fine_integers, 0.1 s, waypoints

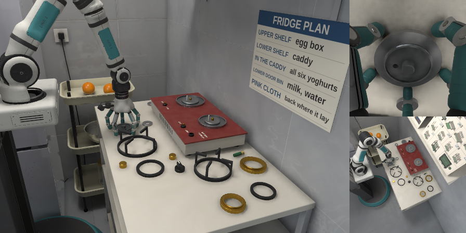R 425 90 15, 0 0 -100, 67 74 0, 109, tips 0 -62 147, 59 -19 147, 37 50 147, -37 51 147, -59 -19 147. Base. Camera 242 -1101 626, 31 85 -42, 94 -33 2
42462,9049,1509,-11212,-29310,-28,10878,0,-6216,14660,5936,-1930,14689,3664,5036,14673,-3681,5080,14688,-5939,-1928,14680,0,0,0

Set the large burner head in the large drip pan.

42423,9008,1445,-11126,-29345,-77,9451,0,-5365,14660,5378,-1781,14686,3241,4466,14672,-3381,4680,14688,-5356,-1713,14672,-28,-30,-2
